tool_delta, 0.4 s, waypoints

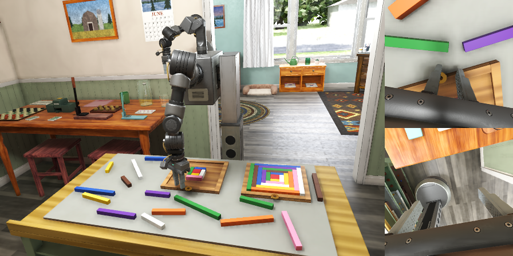R -209 313 2125, 0 100 0, 27 0 96, 110. L -108 645 1034, 0 100 0, -68 0 74, 28. Base. Camera 711, -3 35 94, 100 8 0

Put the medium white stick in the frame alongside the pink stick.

R500500500 L553483507500500446500 B500500500
